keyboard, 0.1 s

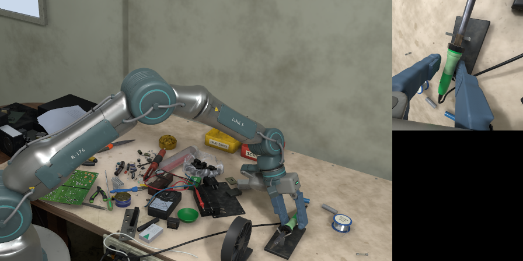R 306 814 1057, 33 91 -25, -77 42 49, 36. Camera 1590, 3 45 89, 100 -6 0

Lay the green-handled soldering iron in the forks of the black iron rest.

> d1 k2 l2
